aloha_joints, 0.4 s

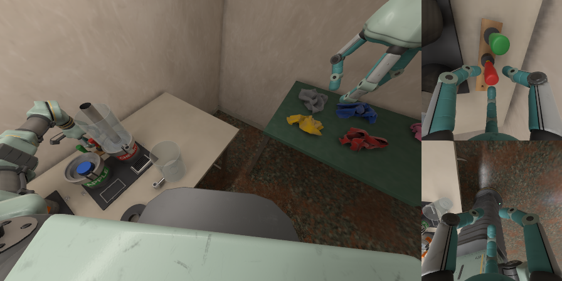R joints 125 50 -86 109 -113 142 -25, 383 -250 1353, 0 0 -100, -81 -58 0, 32, tips 0 -24 147, 21 12 146, -21 12 146. L joints 47 62 -45 46 -133 84 45, 473 681 927, 15 9 -99, -3 100 8, 44, tips 0 30 147, 26 -15 147, -26 -15 146. Torso joints 503. Base. Camera 99 9 1529, 58 6 -81, 10 -100 0
[0.821, 1.088, -0.794, 0.811, -2.318, 1.472, 0.794, 0.31, 0.000, 0.030, 0.147, 0.026, -0.015, 0.147, -0.026, -0.015, 0.146, 2.186, 0.867, -1.503, 1.902, -1.965, 2.481, -0.434, 0.23, 0.000, -0.024, 0.147, 0.021, 0.012, 0.146, -0.021, 0.012, 0.146, 0.503, 0.000, 0.000, 0.000]

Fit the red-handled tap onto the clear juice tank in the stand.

[0.818, 1.088, -0.793, 0.811, -2.316, 1.468, 0.795, 0.28, 0.000, 0.026, 0.147, 0.023, -0.013, 0.147, -0.022, -0.013, 0.146, 2.186, 0.867, -1.504, 1.902, -1.966, 2.481, -0.434, 0.22, 0.000, -0.024, 0.147, 0.021, 0.012, 0.147, -0.020, 0.013, 0.146, 0.503, 0.000, 0.000, 0.000]
